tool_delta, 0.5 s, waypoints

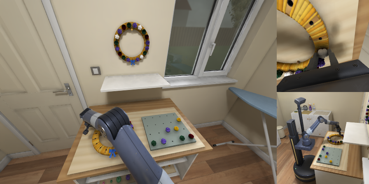R -333 628 514, -4 94 35, -99 0 -11, 34. Base. Head -10 30. Camera 691, 0 50 87, 100 0 0

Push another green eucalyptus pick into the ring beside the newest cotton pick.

R500500498501502500512 B500500500
